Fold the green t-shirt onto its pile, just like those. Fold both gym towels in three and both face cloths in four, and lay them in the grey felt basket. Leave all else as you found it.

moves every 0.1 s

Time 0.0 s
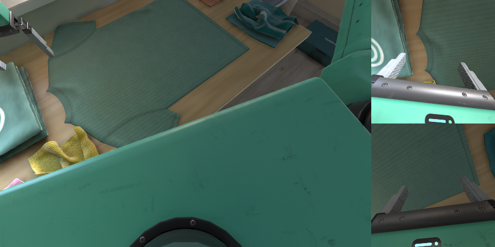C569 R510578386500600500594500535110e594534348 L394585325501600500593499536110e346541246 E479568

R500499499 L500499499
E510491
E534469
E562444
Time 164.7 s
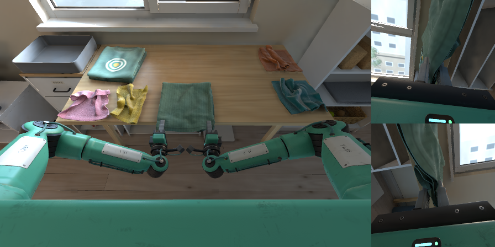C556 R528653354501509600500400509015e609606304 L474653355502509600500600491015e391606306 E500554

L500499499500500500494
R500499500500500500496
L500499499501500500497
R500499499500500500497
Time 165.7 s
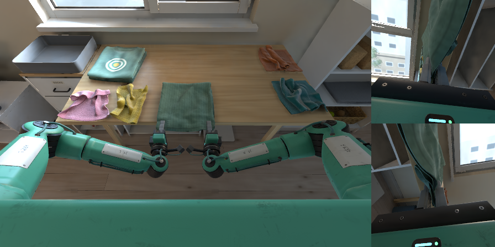C556 R527653354501509600500400509009e610606304 L474653355502509600500600491009e390606306 E500554

R500492500498500500500 L500492499498500500500
R500489499497500500500 L500489499497500500500e498491504
R500486500496500500500 L500485499496499500500
R500482501495500500500e505486505 L500482500495499501500
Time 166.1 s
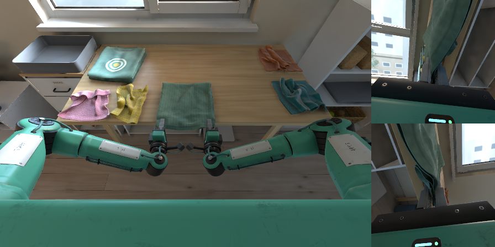C556 R527650354501513599500401513009e611603304 L474650354502512599500599488009e389603307 E500554

R500478500493500500500e506483506 L499479500493500500500
R500475500491500500500e508482505 L499476500491500500500
R500473501489500500500e509479505 L500472500489500500500
R501470501487500500500e510476505 L500470500487500500500
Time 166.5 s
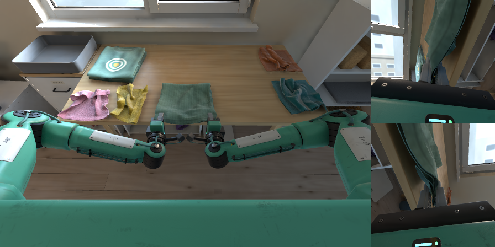C556 R527640354501525597500403525009e615595307 L474640355501525597499597475009e385595309 E500554

R500469500486500500500e508475506 L500469500486500500500
R500469500486500500500e506475506 L500469500486500500500
R500469501486500500500e506475505 L500470500486500501500
R500469500486500500500e504475505 L500470500486500501500
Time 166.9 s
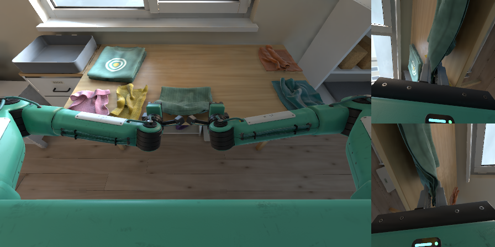C556 R528626355501545589500411545009e618583309 L474626355501545590499590455009e382584311 E500554

R500469499486500500500e503475505 L500469500486500500500
R500470499486500500500e502475505 L499470499486500500500
R500470498486500500500e500474505 L499470498487500500500
R500469497486500500500 L500470497487500500500
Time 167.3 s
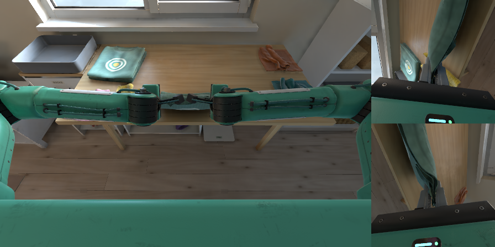C556 R527611355501565576501424565009e620572311 L474611356501564577499577436009e381573313 E500554

R500469496486500500500 L500469496486500500500
R500470496486500500500 L500470496486500500500
R500469496486500500500 L500470495486500500500
R500469495486500500500 L500470495486500501500e505477505
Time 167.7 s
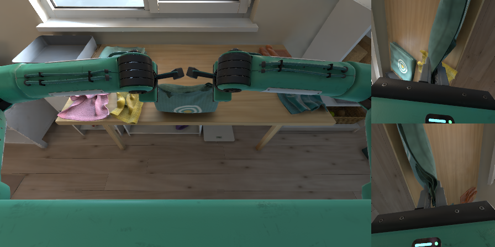C556 R527598354500579561501439579009e619562313 L474598354501579561499561421009e381563315 E500554

R500470494487500500500 L500470495486500501500e505477505
R500471494488500500500 L500470494487500500500
R500471493488500500500 L500471493488500500500
R500471492489500500500e494482503 L500471492489500500500
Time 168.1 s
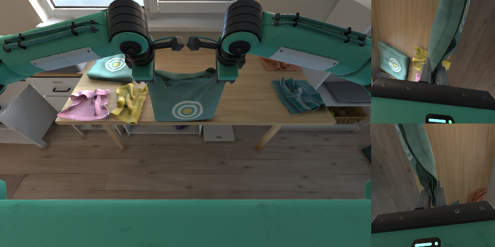C556 R527584352500590544501456590009e617554314 L474584352501590544498544410009e384554317 E500554

R500473491490500500500e495475501 L500473491490500500500e503477501
R500475491490500500500e497472500 L499475491491500500500e502473498
R500478492492500500500e496478500 L499478492492500500500e504480499
R500482493493500500500e497482499 L500483493493500500500e503482499
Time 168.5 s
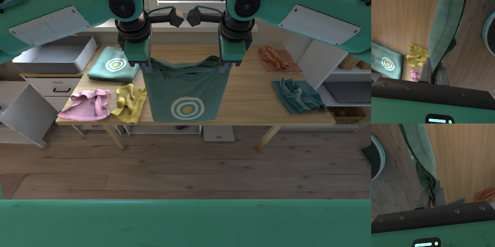C556 R527574348500595531501469595009e616544314 L474574349501595531498531405008e385544317 E500554

R500486494494500500500e498483498 L500486494495500500500e502482498
R500488495496500500500e498486498 L500488495496500501500e501484498
R500492496497500500500e498491499 L500492496497499500500
R500495497e499497500 L500495497498499500500
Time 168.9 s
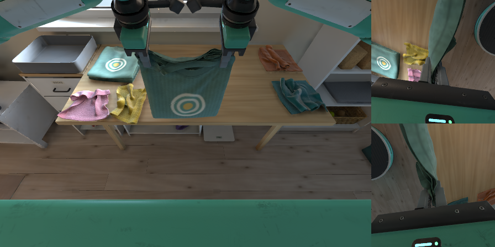C556 R527569347500597524501476597009e615537313 L474569347500597525499525403008e385537316 E500554

hold
hold
hold
hold
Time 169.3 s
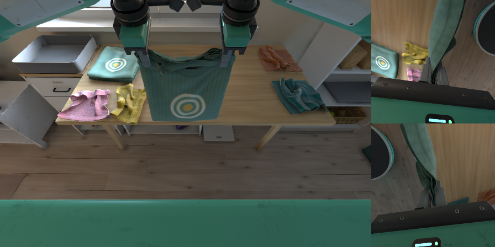C556 R527569346500597524501476597009e615537313 L474569347500597524499524403008e386537315 E500554

hold
L500499498
hold
hold
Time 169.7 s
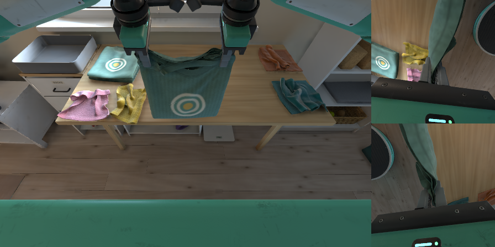C556 R527569346500597524501476597009e615537313 L474569347500597524499524403008e386537315 E500554

hold
hold
hold
hold
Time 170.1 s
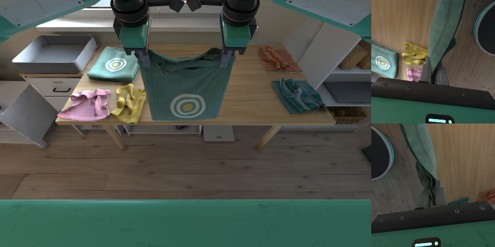C556 R527569346500597524501476597009e615537313 L474569347500597524499524403008e386537315 E500554

hold
hold
hold
hold
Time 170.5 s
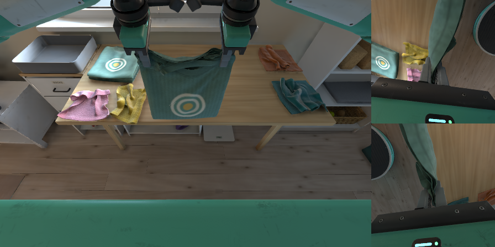C556 R527569346500597524501476597009e615537313 L474569347500597524499524403008e386537315 E500554

hold
B501501500
B504505500
R500499499 B509511499
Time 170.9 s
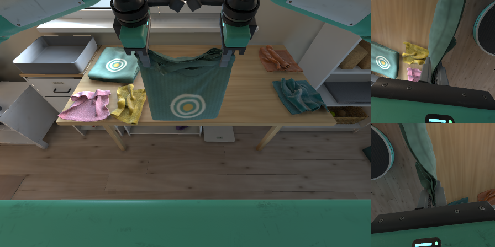C556 R527568347500597524501476597009e615537313 L474568347500597524499524403008e385537316 E500554

B513516499
B517522499
B522527499
L498499498 B526531499
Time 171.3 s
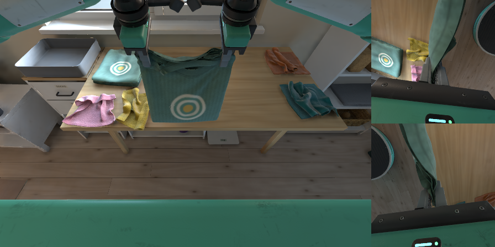C556 R527569347500597524501476597009e615537314 L474569347500597524499524403008e385537316 E500554

B529535499
B532540498
B535544497
B538547498
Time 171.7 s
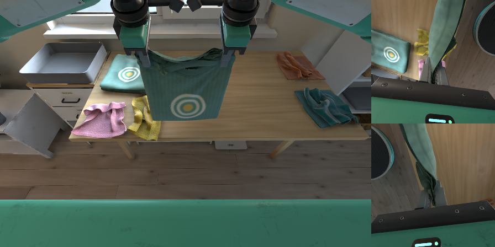C556 R527569347500597524501476597009e617537311 L474569347500597524499524403008e388537314 E500554

B540549498
B541551498
B542553498
B544554497
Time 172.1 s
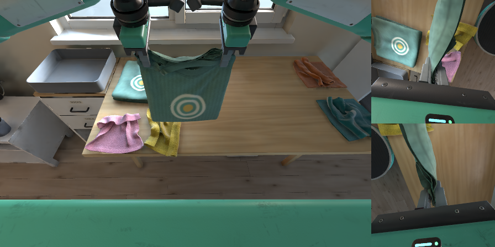C556 R527569346500597524501476597009e618537311 L474569347500597524499524403008e388537313 E500554

B545555497
B544555498
B543554498
B542552497
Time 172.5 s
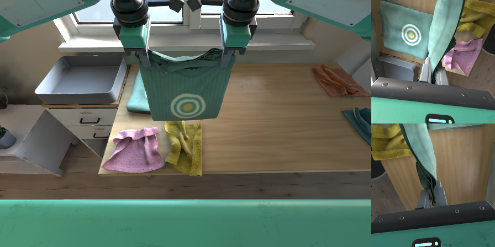C556 R527569346500597524501476597009e616537313 L474569347500597524499524403008e386537315 E500554

B541551498
B539548498
B537545498
B535542498
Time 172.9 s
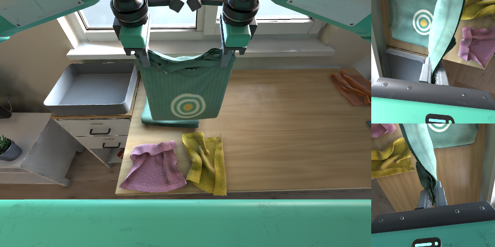C556 R527569346500597524501476597009e618537311 L474569346500597524499524403008e388537313 E500554

B531539498
B527534498
B524530499
B520525499
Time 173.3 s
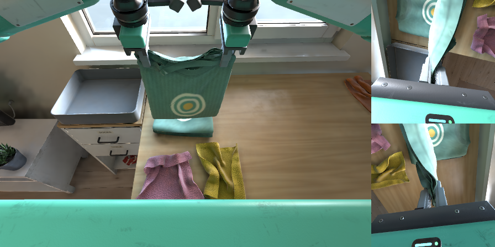C556 R527569346500597524501476597009e616537313 L474569346500597524499524403008e386537315 E500554

B516519499
B512514499
B507509500
hold
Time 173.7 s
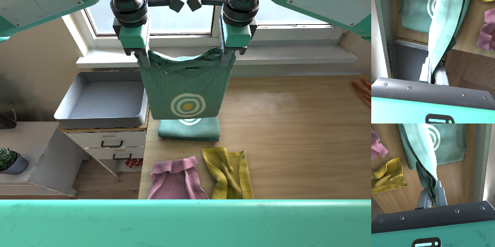C556 R528569346500597524501476597009e616537312 L474569346500597524499524403008e386537315 E500554

hold
hold
hold
hold
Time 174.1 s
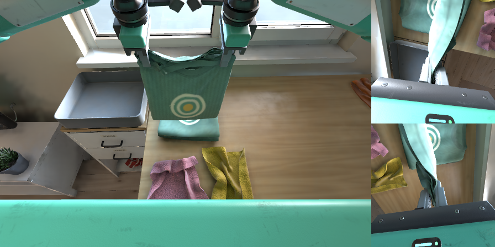C556 R527569346500597524501476597009e615537313 L474569347500597524499524403008e385537316 E500554

hold
hold
hold
hold
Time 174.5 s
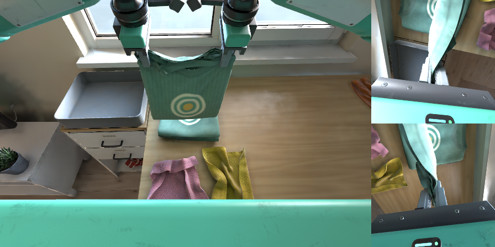C556 R527569346500597524501476597009e615537313 L474569347500597524499524403008e386537316 E500554

hold
hold
hold
hold
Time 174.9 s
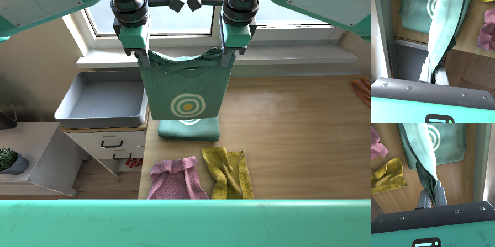C556 R527569346500597524501476597009e615537313 L474569347500597524499524403008e386537315 E500554

hold
hold
hold
hold
hold
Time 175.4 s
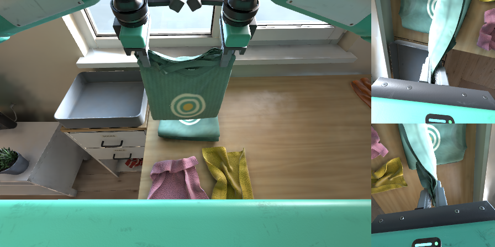C556 R527569346500597524501476597009e615537313 L474569347500597524499524403008e386537315 E500554

hold
R500499498 L500499498
R501499497 L501499497
R502499495 L501499495499500500500
R503499493499500500500 L502500493
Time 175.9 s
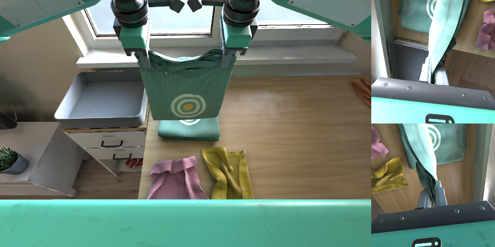C556 R528569346500597524501476597009e616537313 L474569346500597524499524403008e386537315 E500554

R504500491 L503500491499501500500
R504501489498501500500 L503500490498501500500
R505501488 L503502489
R505502488498501500500 L503503488498500500500
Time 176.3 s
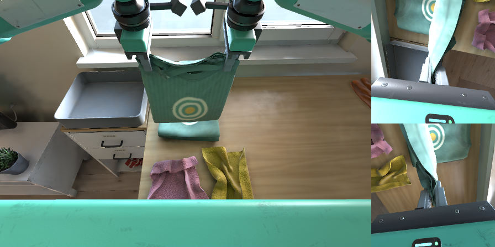C556 R530569342500598522502478597009e618538312 L475570342500598522498522402008e386537316 E500554

R505503486 L503504486497501500500
R505504485497500500500 L503506486497501500500
R504505485497501500500 L502508486497501500500
R502508486497501499500 L501510487495501500500
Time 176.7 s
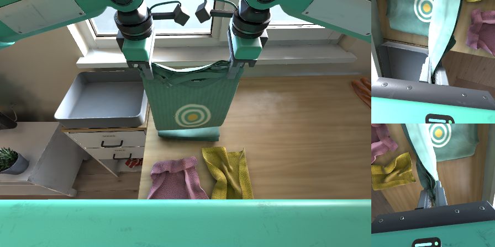C556 R531571336500598519503481598009e620539310 L476572337501598518497518402008e387539317 E500554

R501513486495500499500 L499514489494500500500
R500517488493500500500 L499518492493500500500
R500518496492500500500 L500517502493500500500
R500516506493500500500 L500515512494500501500
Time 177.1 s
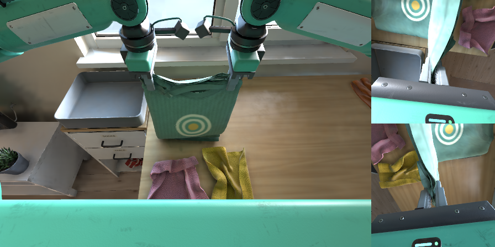C556 R532578332501599511503489599009e621543311 L477579333501600509496509400008e387544318 E500554

R500515515493500500500 L500514518494500501500
R500514521494500500500 L500513521494500500500
R500513522495500501500e495506504 L500512521495500500500
R501512520496500501500e494505504 L500512520497500500500
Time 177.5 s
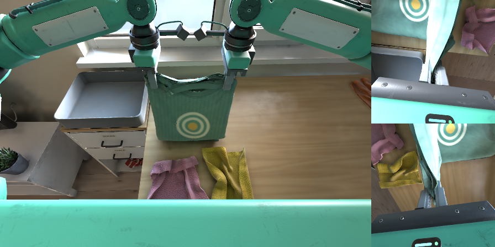C556 R532586340500600500503500600009e619547312 L477586343500600499496499400008e389548319 E500554

R501512519496500500500 L500512519498500500500
R500512519497500500500 L500512518497500500500
R500512519497501500500 L500512519497500500500e509505505
R501513519497501500500 L501512519497500500500e509505505
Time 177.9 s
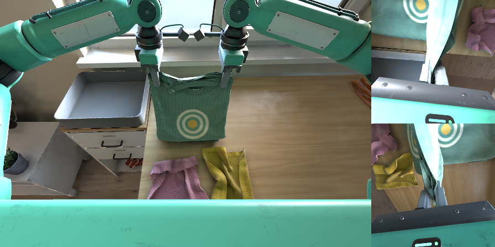C556 R532592349500600495503505600009e616551315 L477592352500600494496494400008e392551321 E500554

R501513519497500500500 L501512519498500500500e509507505
R500512519498500500497 L500512519498500500500e510505505
R499512519498500500500 L500512518497500500500e512506506
R500513518497500500500 L500512518497500500500
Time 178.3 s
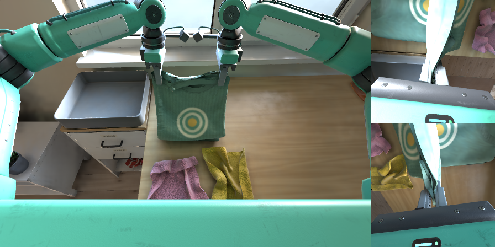C556 R532598359500600490504510599009e612554317 L477599361500599490496490401008e396554323 E500554

R500513518497500500500 L500513518498500500500
R500514518498500500500 L500515517498500501500
R500514518498500500500 L500513517
R500514517 L501513517499500500500
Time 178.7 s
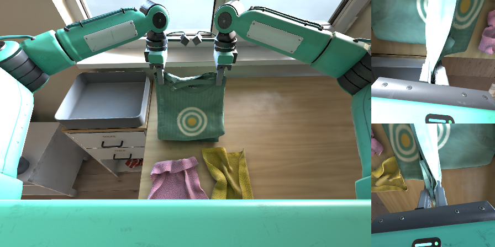C556 R532605367500599486503514599009e608558319 L477606369499599487496487401008e401558325 E500554

R501514517499500500500 L500514517498500500500
R500515517499500500500 L500515517
R500515517498500500500 L500515517499500500500
R500515517 L500516517499500500500
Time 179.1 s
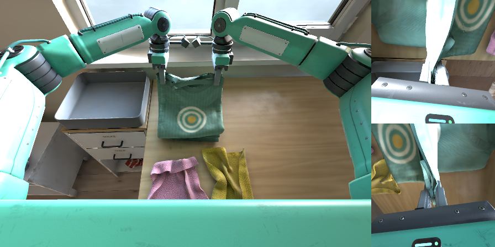C556 R533612375499599484503516599009e602561322 L478613378499599484496484401008e406561327 E500554

R500516516499500500500 L501516516499500500500
R501517516499500500500 L500516515498499500500
R501516516499500500500 L500515515
R500516515498500500500 L500516515499500500500
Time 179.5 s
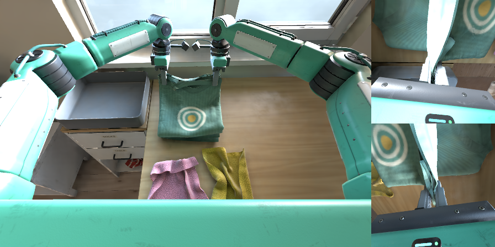C556 R533619382499598482503518598009e596565324 L478620384499598481497481402008e413565328 E500554

R500517514 L500517514
R500518514 L500517513499500500500
R500517513500500500500 L500517513
R500517512 L501517512
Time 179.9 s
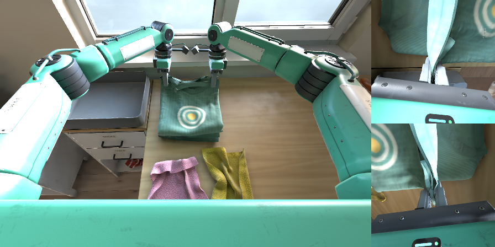C556 R533628390499598480503520598009e590569326 L478629392499598480497480402008e421569329 E500554

R500516511 L500516510
R500514509499500500500 L500514509500500500500
R500513508 L500513508
R500513507 L500512507
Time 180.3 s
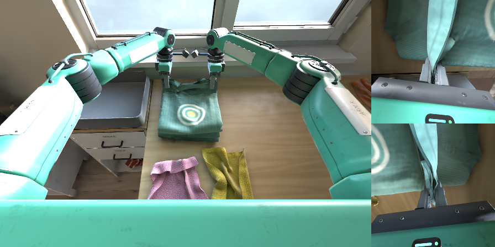C556 R533636395499598479503521598009e583572327 L478636397499598479497479402008e427572330 E500554

R500511506 L500511506
R500509505 L500509505
R500508504 L500508504
R500508503 L500507503
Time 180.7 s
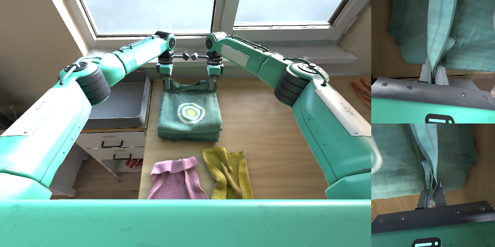C556 R533640397499598479503521598009e578574327 L478640399499598479497479402009e433574330 E500554

R500507503500500500504 L499506503
R500506502 L500505502
R500506501 L500504501500500500500
L499504501
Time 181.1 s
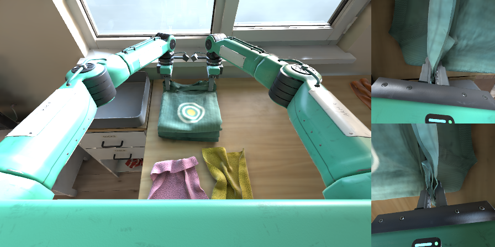C556 R533642399499598478503522598010e575575328 L478642401499598479497479402009e437575331 E500554

hold
hold
hold
hold
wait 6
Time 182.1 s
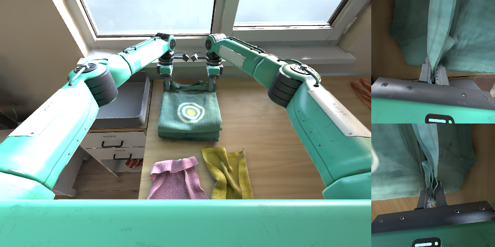C556 R533642400499598478503522598010e575575329 L478642401499598478497478402009e438575331 E500554

R500503500503501499510 L499501500503500500510
R500501501504501499514 L499499500504500500515
R500499502505500499500e506497500 L499499502505500500500
R500496504506500500516 L499497503506500500516e494496502
